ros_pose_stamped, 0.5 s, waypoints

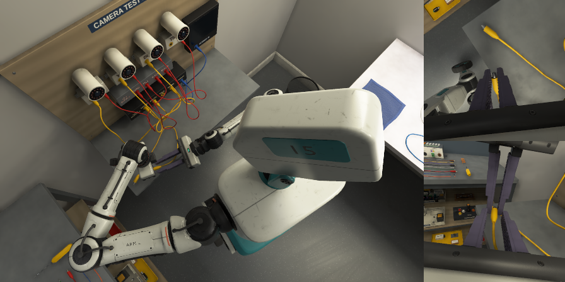R 345 280 80, 14 94 -32, 99 -15 0, 29. L 351 315 78, 0 0 -100, 99 -16 0, 13. Base. Camera 53 242 1038, 27 -21 -94, -51 -86 4
right_pose: {position: {x: 0.3453, y: 0.2797, z: 0.0799}, orientation: {x: -0.617, y: -0.531, z: -0.440, w: 0.379}}
right_gripper: {position: 0.0290}
left_pose: {position: {x: 0.3506, y: 0.3149, z: 0.0779}, orientation: {x: -0.762, y: -0.647, z: -0.002, w: 0.001}}
left_gripper: {position: 0.0125}
base: {forward: 0.0000, left: 0.0000, turn_left: 0.000}

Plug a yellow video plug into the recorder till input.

right_pose: {position: {x: 0.3456, y: 0.2832, z: 0.0725}, orientation: {x: -0.616, y: -0.529, z: -0.442, w: 0.381}}
right_gripper: {position: 0.0000}
left_gripper: {position: 0.0000}
base: {forward: 0.0001, left: 0.0000, turn_left: 0.000}
